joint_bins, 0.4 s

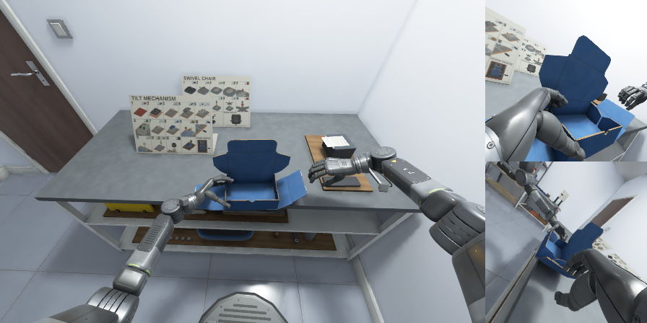R joints 60 40 -70 43 -43 77 73, 535 -266 873, 9 40 -91, 2 92 40, 43, tips 15 18 125, 21 76 126, 4 76 125, -12 76 122, -28 78 109. L joints 11 15 -12 73 108 -41 -34, 502 87 828, 11 -93 -36, -95 0 -31, 89, tips 16 12 123, 21 -91 126, 5 -92 125, -7 -96 120, -28 -91 108. Torso joints 347. Base. Head 4 45. Camera 75 3 1440, 70 5 -71, 6 -100 0

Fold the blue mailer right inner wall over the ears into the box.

123 114 130 98 131 138 110 113 128 128 128 128 128 128 128 128 128 128 128 128 128 128 128 128 128 128 128 128 128 128 228 128 128 128 128 128 128 128 128 128 128 128 128 128 128 128 128 128 128 128 128 128
